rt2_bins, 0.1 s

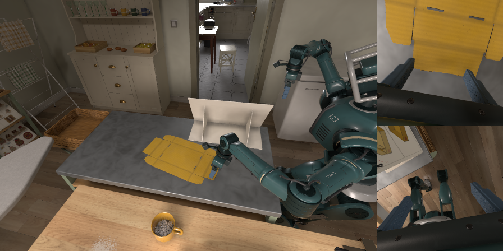R 317 -156 1088, 0 0 -100, 0 -100 0, 110. L 529 330 869, 22 -1 -98, -6 -100 0, 92. Base. Camera 374 871 1595, 37 -68 -63, -89 -45 -4

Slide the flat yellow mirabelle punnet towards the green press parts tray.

0 128 128 128 128 128 128 0 124 123 130 127 115 131 42 128 128 128
